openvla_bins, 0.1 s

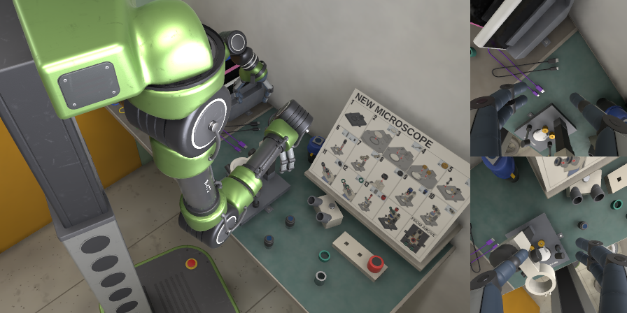R 131 -2 1367, 2 64 76, 30 72 -62, 73, tips 0 -41 146, 12 50 146, -12 50 146. L 59 -199 1564, 0 63 78, 100 7 -6, 66, tips 0 42 145, 12 -41 147, -12 -41 147. Base. Camera 1991, 0 -63 -78

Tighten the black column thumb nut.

123 127 129 128 128 128 163 128 127 128 128 128 128 128 128 128 128 128 128 128 128 128 134 128 128 128 128 128 128 128 128 128 128 128 128
